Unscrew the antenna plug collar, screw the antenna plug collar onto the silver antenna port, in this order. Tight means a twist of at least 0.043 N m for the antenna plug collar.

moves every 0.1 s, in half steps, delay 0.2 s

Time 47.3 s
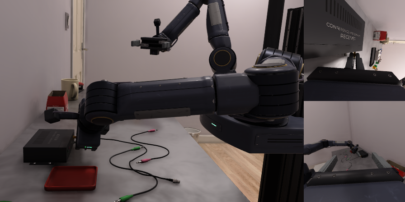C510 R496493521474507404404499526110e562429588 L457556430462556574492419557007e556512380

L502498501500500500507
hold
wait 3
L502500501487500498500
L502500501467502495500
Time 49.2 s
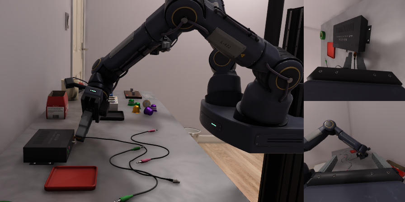C510 R496493521473507404404499527110e562429588 L457557428484566427490573568014e520470431

L504500500494500499500
hold
hold
L503500499500498500486
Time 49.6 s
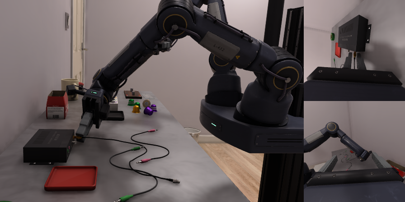C510 R496493521473507404404499527110e562429588 L457556428485555418492582557014e516475440

hold
hold
hold
hold
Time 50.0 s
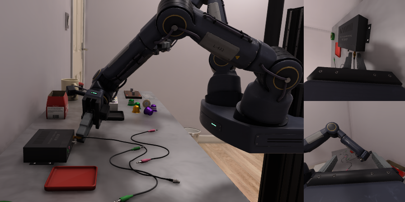C510 R496493521474507404404499527110e562429588 L457557428486555418492582556013e515475440

hold
L501500498513500502500
L503500499533500505500
L503504499560500510500
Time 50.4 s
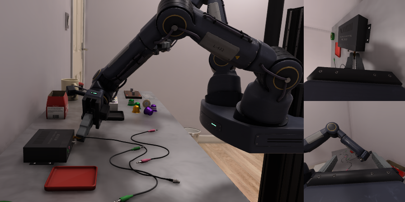C510 R496493521474507404404499527110e562429588 L457557428486556418492582557007e515475440

L502504501581500511500
L504506502597500512500
L503506504603500513500e592512356
L504504504605500514500
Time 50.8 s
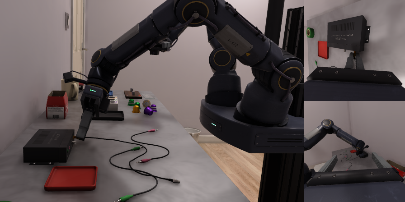C510 R497493521474507404404499526110e562429588 L457557428481587455487544589007e525468423

L504504506606498515500
L504502506602498515500e579632385
L504500506598498513500
L504500504583500512500
